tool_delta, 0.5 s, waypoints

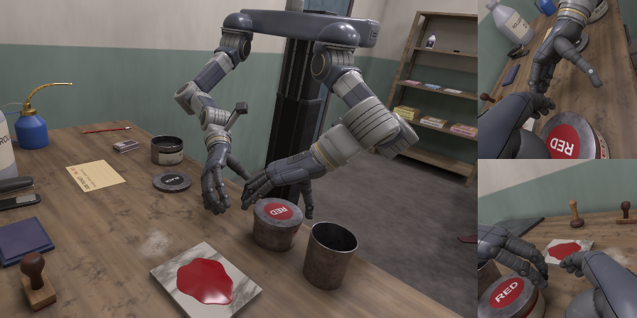R 45 337 549, 65 58 -49, -55 -9 -83, 96, tips 15 -18 120, 21 111 121, 4 112 122, -13 113 118, -28 110 98. L 118 327 501, -3 100 -1, 98 3 -21, 96, tips 15 16 121, 21 -110 122, 4 -110 123, -13 -111 120, -28 -106 101. Camera 1280, 5 41 91, 99 -11 0

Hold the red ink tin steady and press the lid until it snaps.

R500500500500500500500t500500500i500500500m500500500r500501500l500500500 L500500489500500500500t500501500i500501500m500500500r500500500l500499498
